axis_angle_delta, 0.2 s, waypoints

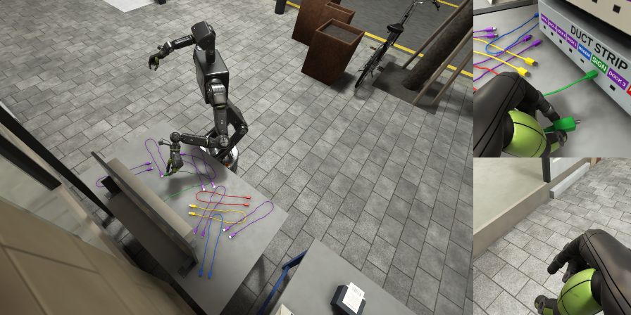R 395 -449 184, 40 46 -79, 75 -67 -1, 18, tips 15 23 125, 15 69 125, 6 44 74, -10 40 66, -21 39 60. L 441 545 117, 56 19 -81, 32 -95 0, 3, tips 16 -34 124, 16 -59 126, 6 -45 63, -10 -43 56, -22 -42 51. Base. Camera 359 1301 1310, -25 -51 -82, -94 33 8

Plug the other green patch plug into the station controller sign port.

right position: 0.1 0.0 0.0; rotation: -0.31 0.31 0.90 0.3; gripper: 1.8; thumb: 0.0 0.0 -0.1; index: 0.0 0.0 0.0; middle: 0.0 0.0 -0.1; little: 0.1 0.0 0.0
left position: 3.8 -0.5 4.0; rotation: 0.02 0.24 -0.97 0.6; gripper: 0.0; thumb: 0.2 -1.4 -0.5; index: 0.3 1.5 -0.6; middle: 0.0 0.0 0.0; ring: 0.0 0.0 0.0; little: 0.1 0.1 0.0
base: 0.0 0.0 0.0
